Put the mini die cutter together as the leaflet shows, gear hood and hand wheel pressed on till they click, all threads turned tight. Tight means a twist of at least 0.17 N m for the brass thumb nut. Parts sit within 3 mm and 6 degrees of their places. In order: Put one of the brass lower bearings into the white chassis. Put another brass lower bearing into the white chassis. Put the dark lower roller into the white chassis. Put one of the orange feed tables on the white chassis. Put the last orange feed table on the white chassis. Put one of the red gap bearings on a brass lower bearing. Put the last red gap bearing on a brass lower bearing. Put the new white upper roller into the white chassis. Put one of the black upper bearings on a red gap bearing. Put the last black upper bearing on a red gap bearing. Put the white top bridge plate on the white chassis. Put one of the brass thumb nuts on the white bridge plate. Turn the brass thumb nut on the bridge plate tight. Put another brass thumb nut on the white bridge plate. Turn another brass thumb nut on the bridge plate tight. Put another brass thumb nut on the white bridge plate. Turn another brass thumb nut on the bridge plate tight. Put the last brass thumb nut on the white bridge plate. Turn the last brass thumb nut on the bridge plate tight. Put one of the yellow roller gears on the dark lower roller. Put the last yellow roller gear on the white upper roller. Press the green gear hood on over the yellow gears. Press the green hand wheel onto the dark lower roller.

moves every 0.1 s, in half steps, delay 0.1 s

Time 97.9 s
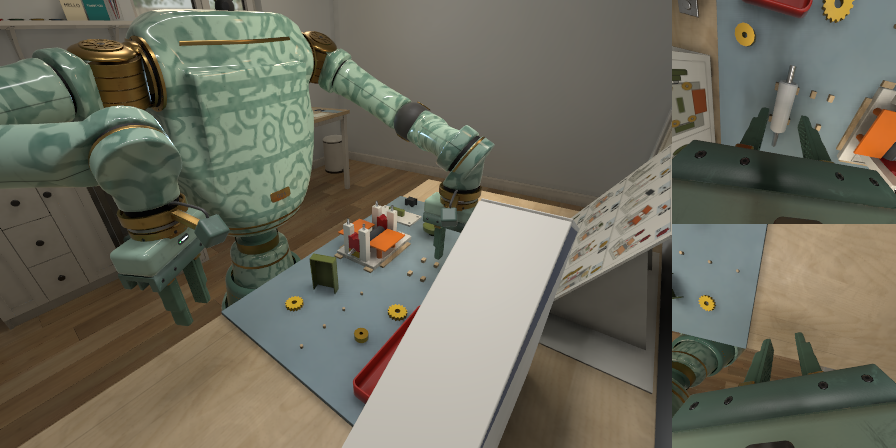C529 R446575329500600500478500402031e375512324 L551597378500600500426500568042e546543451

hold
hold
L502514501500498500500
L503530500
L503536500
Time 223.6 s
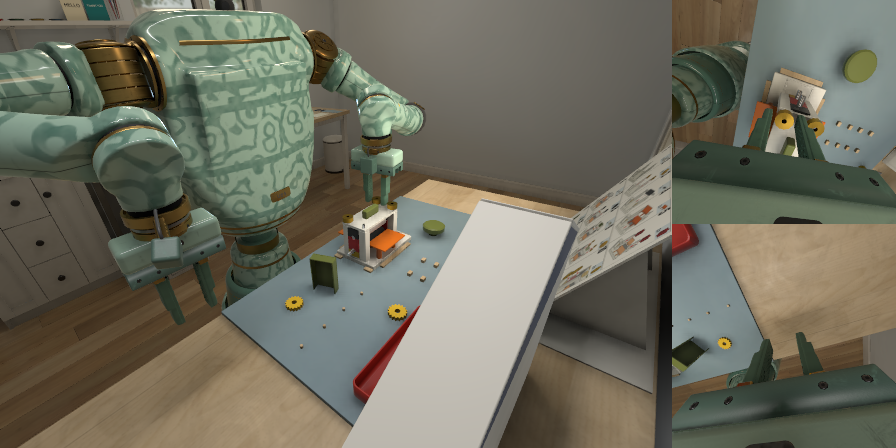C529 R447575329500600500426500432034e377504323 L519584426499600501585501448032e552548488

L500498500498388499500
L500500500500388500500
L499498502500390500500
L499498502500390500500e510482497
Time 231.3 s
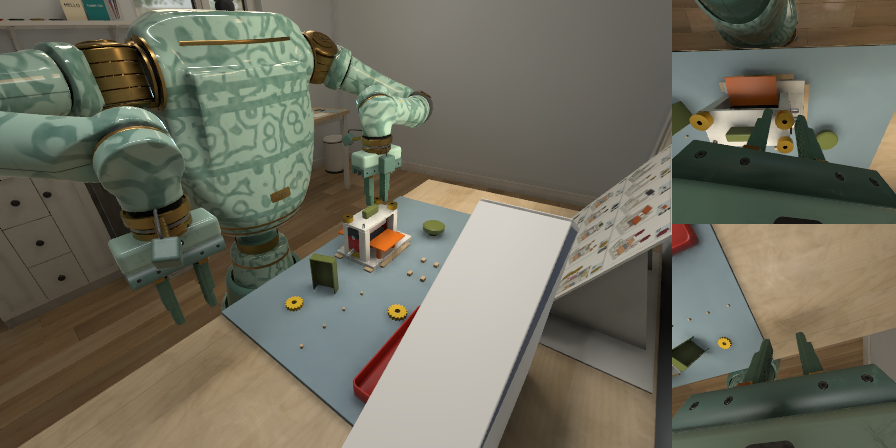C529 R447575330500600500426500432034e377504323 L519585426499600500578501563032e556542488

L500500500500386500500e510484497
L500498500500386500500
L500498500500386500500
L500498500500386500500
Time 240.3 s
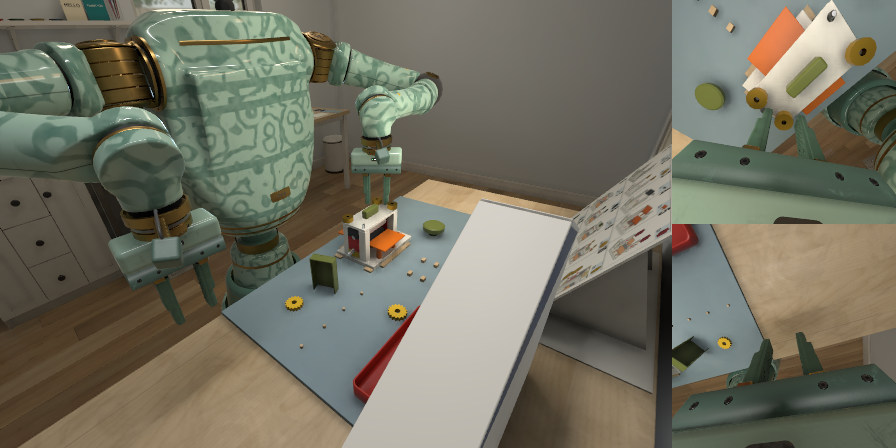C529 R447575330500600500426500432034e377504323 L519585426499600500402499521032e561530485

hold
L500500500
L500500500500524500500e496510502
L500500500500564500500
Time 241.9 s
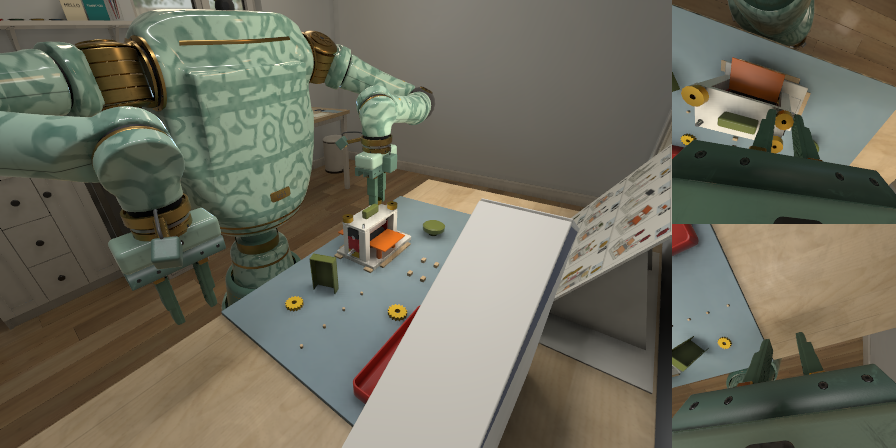C529 R447575330500600500426500432034e377504323 L519585426499600500569501573023e557539488

L498500499500606500500
L498500499500606500500e487520501
L498500499500598500500
L498500499500582500500
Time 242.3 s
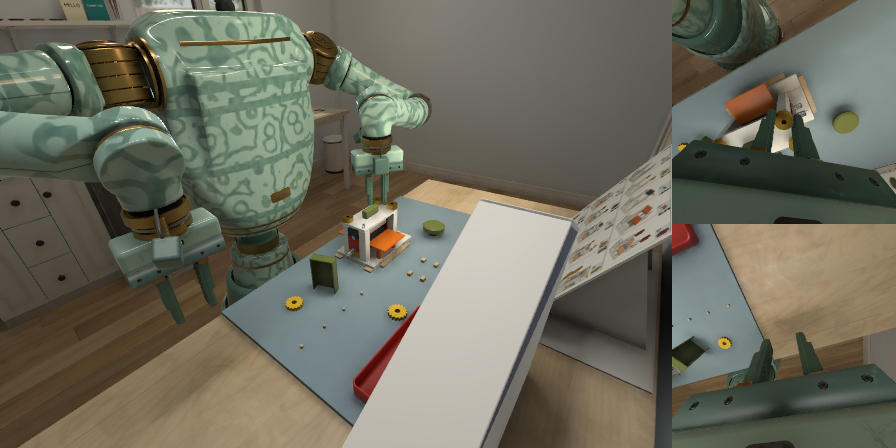C529 R447575330500600500426500432034e377504323 L519585426499600500600501505023e555544488

L498500499502570501500
L498500499502566501500e491516499
L498500499500566500500
L497500500500566500500
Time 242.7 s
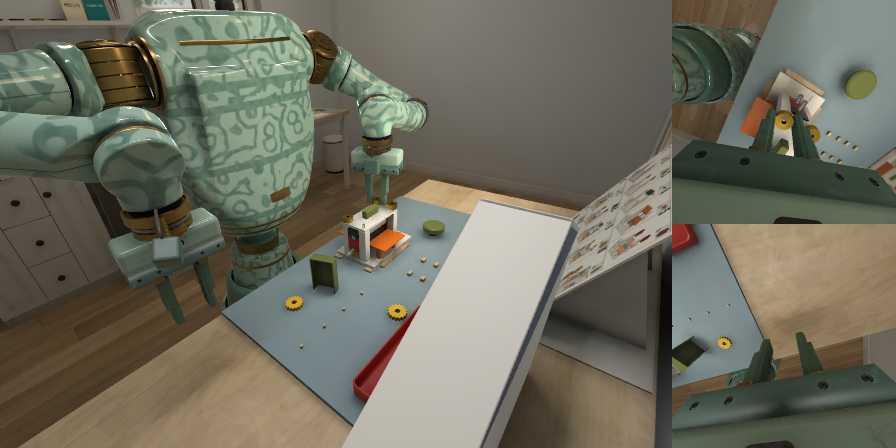C529 R447575330500600500426500432034e377504323 L519585426499600501588501453023e553547488

L499500502500552500500
L499500502499528502500
hold
hold
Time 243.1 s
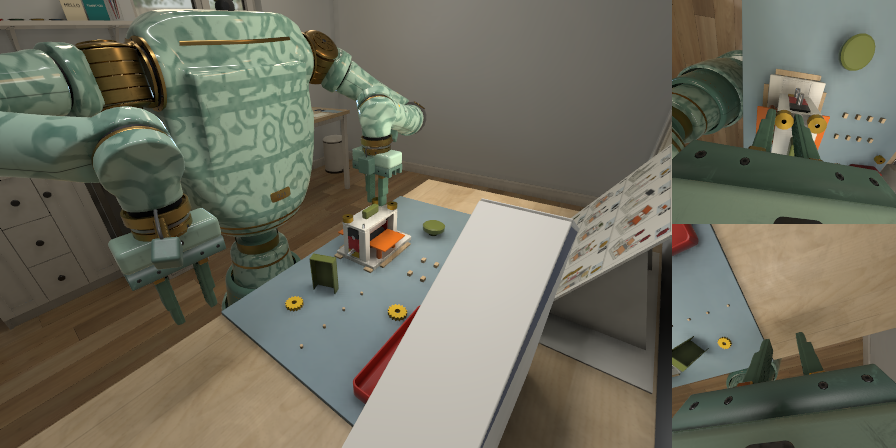C529 R447575330500600500426500432034e377504323 L519585426499600500567501426024e552549488

hold
L499500502500502500510
hold
L500500500
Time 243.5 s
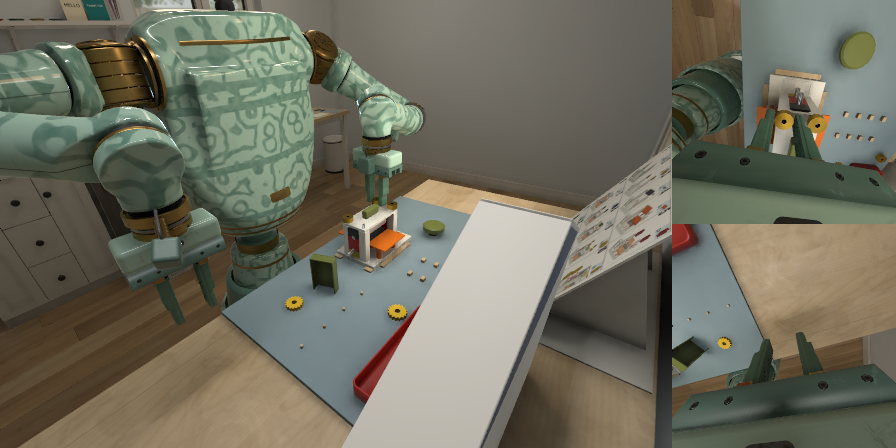C529 R447575330500600500426500432034e377504323 L519585426499600500567501426034e552549488

hold
L500486497500498500500
L502462494500496500500
L510452473497488505500
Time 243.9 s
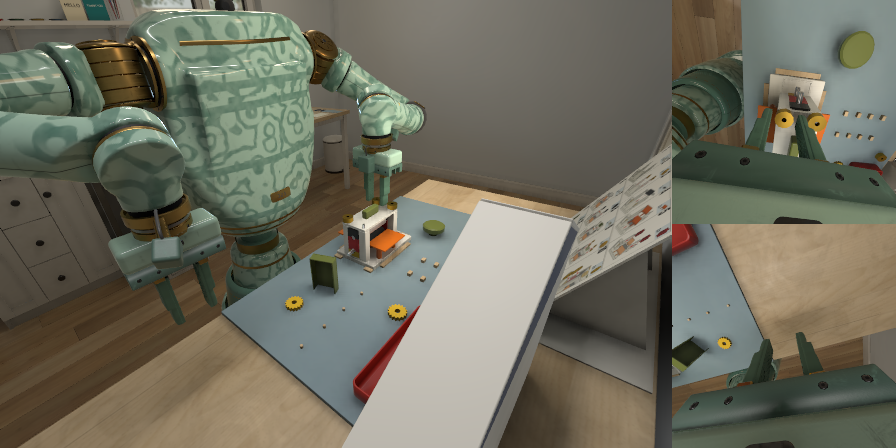C529 R447575330500600500426500432034e377504323 L519584426499600500567501426034e552548488

L520464441490476510500e503494468
L525482424486470512500
L525492431487472511500
L521498444490476507500
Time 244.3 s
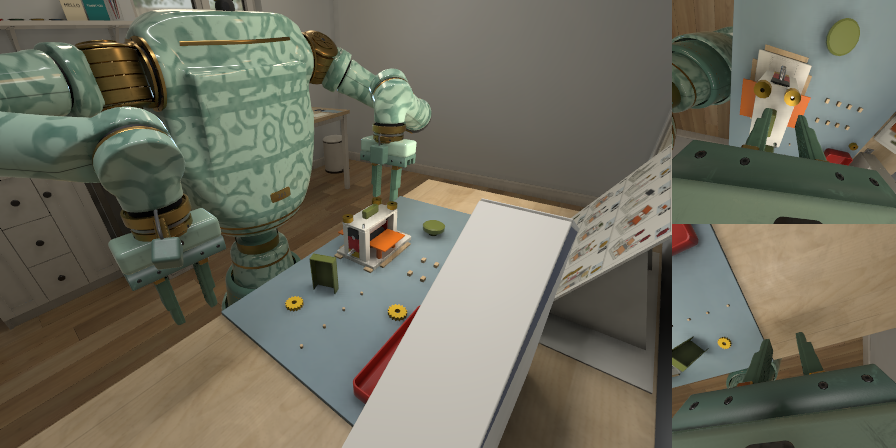C529 R447575329499600500426500432034e377504323 L523577414493599493578501438034e554546482

L519502450489478505500
L522510442487476505500
L528520424483470507500
L532530410480464508500e451554462
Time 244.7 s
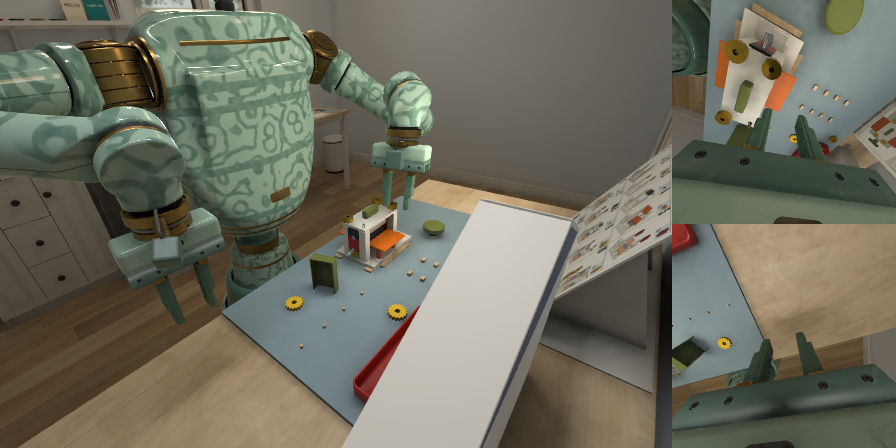C529 R447575330500600500426500432034e377504323 L528578402490598484588501452034e551549477

L538536402478460506500
L541538399477458505500
L541538399476458503500
L542536397474458501500
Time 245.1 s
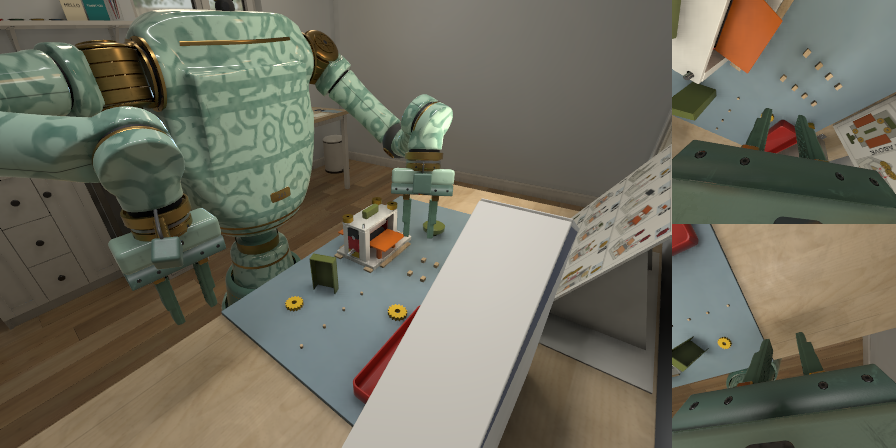C529 R447575330500600500426500432034e377504323 L536585381491594467598502479034e541559468

L542536397474458499500
L543534398475458497500
L544534401475458494500
L539534418477466494500e467502457
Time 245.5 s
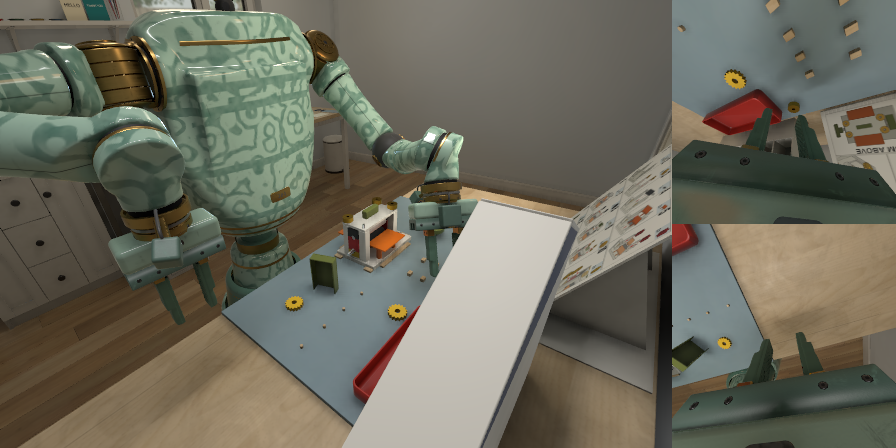C529 R447575330500600500426500432034e377504323 L545593359503587451600501508034e532562457

L525538444484476496500
L514532470491486496500
L505516489
hold
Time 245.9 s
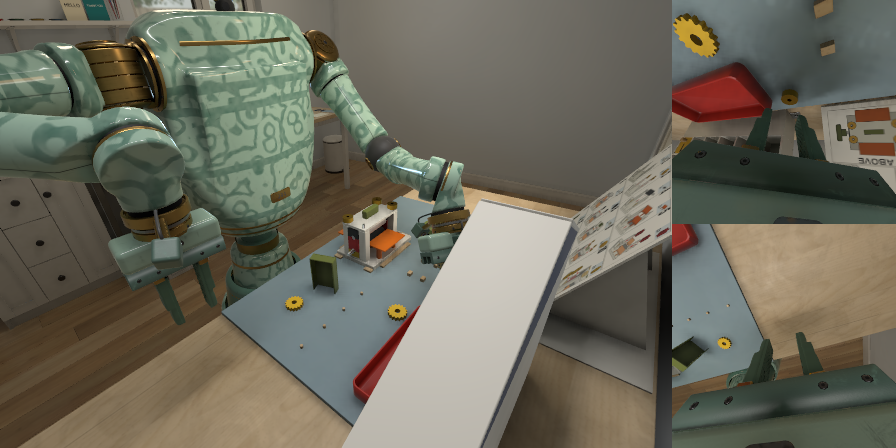C529 R447575330500600500426500432034e377504323 L549600349513582445597500524034e527562450

hold
hold
L502516501500498500500
L504532501
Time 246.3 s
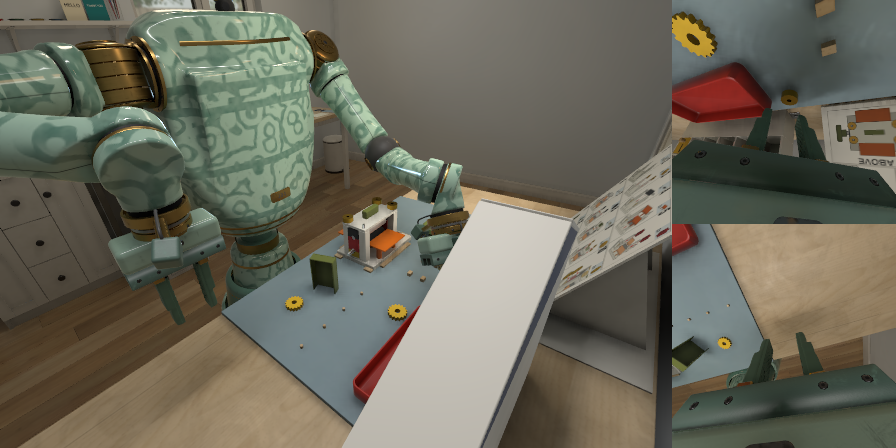C529 R447575330500600500426500432034e377504323 L549600349514582444597500524034e527562450

L504538501498498499500
L502532501
L499520502
hold
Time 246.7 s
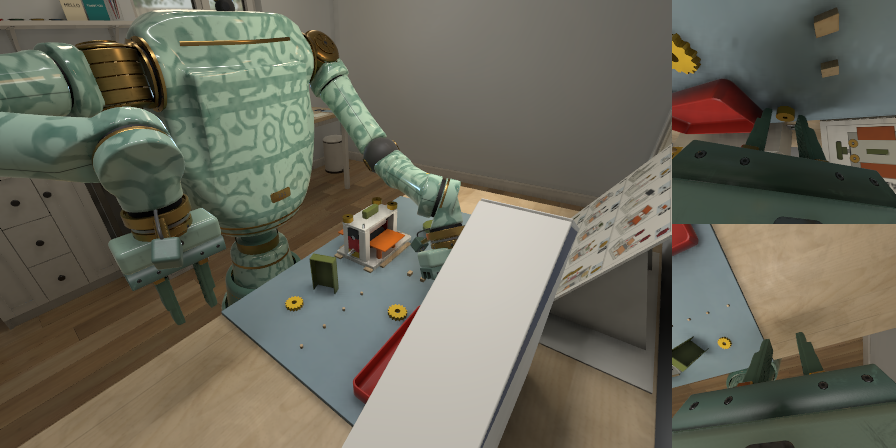C529 R447575330500600500426500432034e377504323 L550608349515582444597500525034e526563450

hold
L500498500500500500466
hold
hold
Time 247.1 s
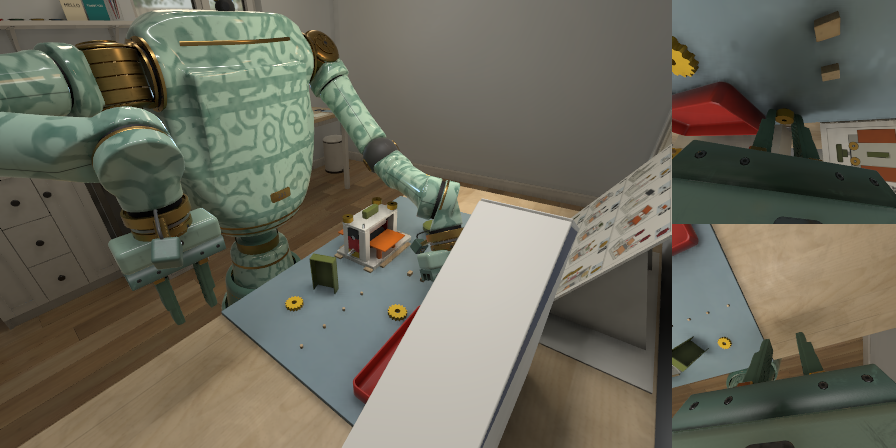C529 R447575330500600500426500432034e377504323 L550608349515582444597500525023e526563450

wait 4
L499476502
L499456502
L498448506
L495454511
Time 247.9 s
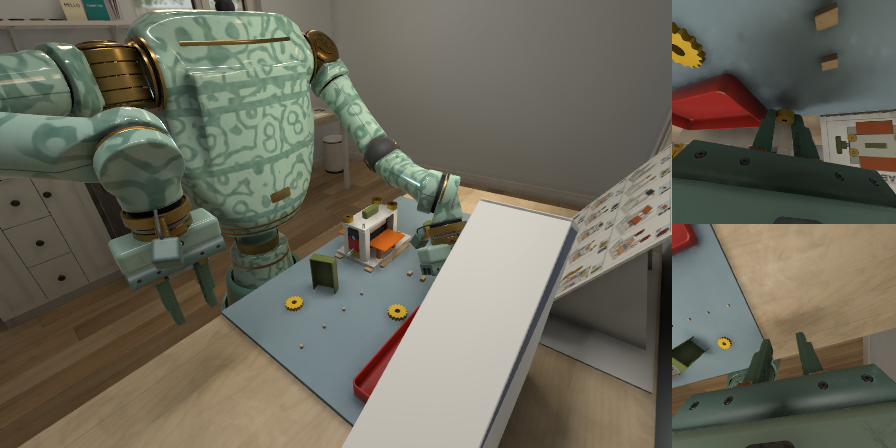C529 R447575330500600500426500432034e377504323 L550603349515582444597500525023e527562450

L487472518
L480490528
L469504544e485530541
L459510557500502500500e482536553
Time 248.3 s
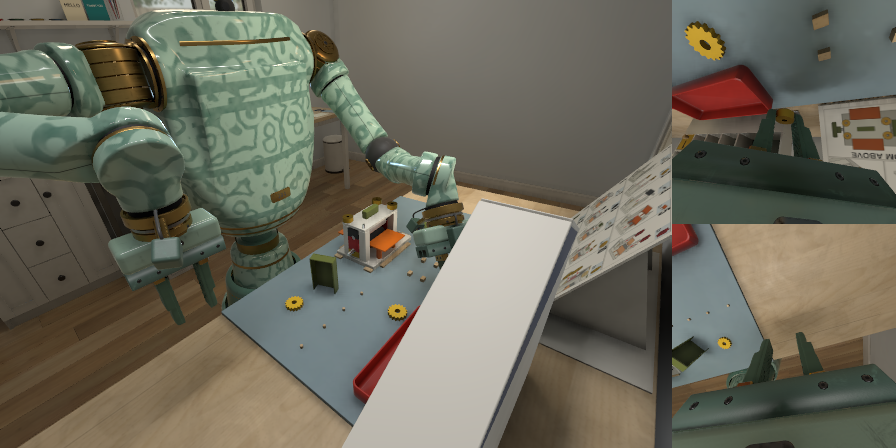C529 R447575329500600500426500432034e377504323 L548597353515581444597500525023e528564454

L462520554e483532552
L471528541e485524541
L485536521
L494540508
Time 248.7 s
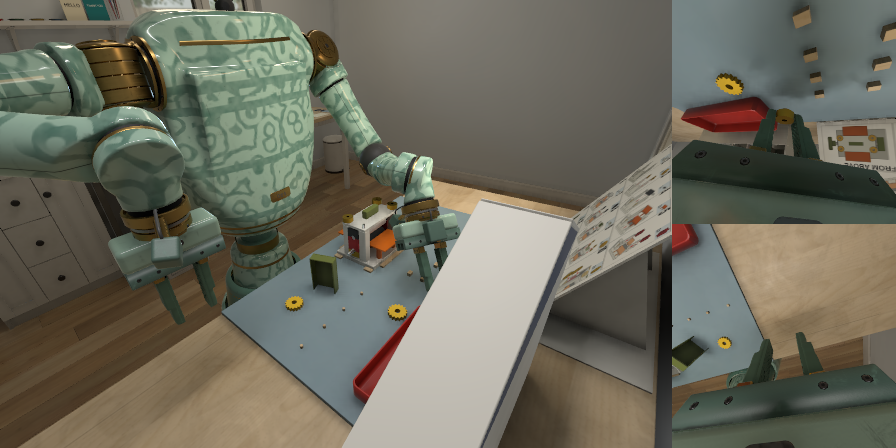C529 R447575330500600500426500432034e377504323 L540601363514581444597500524023e524570464

L499532502
L499520502
L499508502
hold
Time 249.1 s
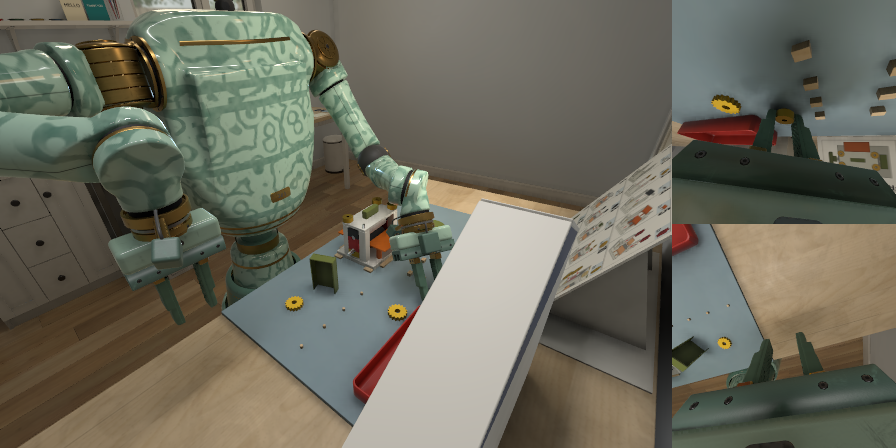C529 R447575330500600500426500432034e377504323 L540607364514581444597500524023e523571466

L500500500
hold
L500500500500500500510
hold
hold
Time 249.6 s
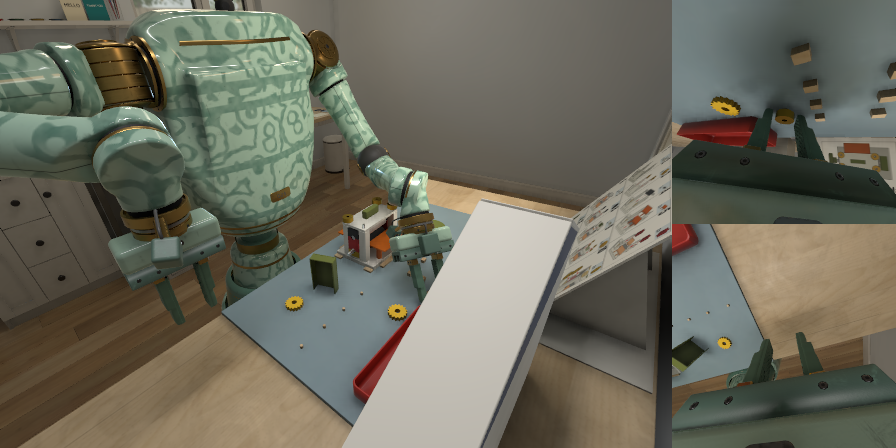C529 R447575330500600500426500432034e377504323 L540608364514581444597500524033e523571466

hold
L500494500
L500474500502498501500
L502452501503494502500
L500454503509480504500
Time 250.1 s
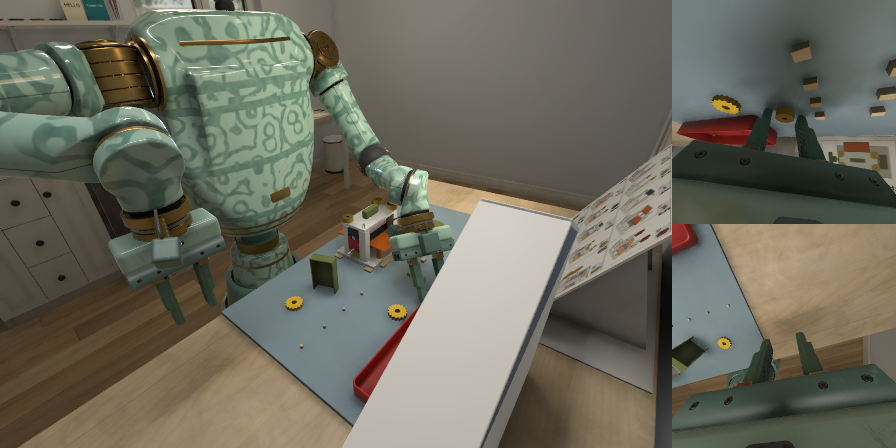C529 R447575330500600500426500432034e377504323 L540606364514582444597500525033e523571465

L502468504518466506500
L502484504523458509500e465494438
L503492502523456512503e462490436
L502498504522456514500e464486437
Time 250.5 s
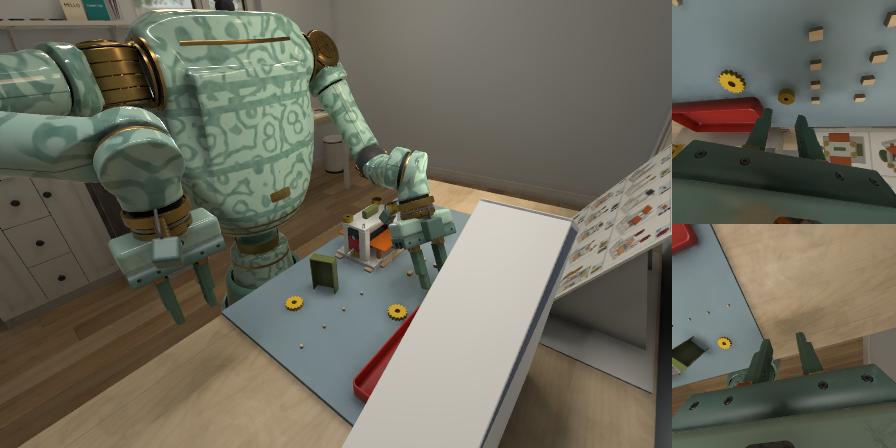C529 R447575330500600500426500432034e377504323 L540599364520588457590501544033e520570457

L501496506522456514500
L498498506521454515500
L498496503519454518500
L498496503516454519500
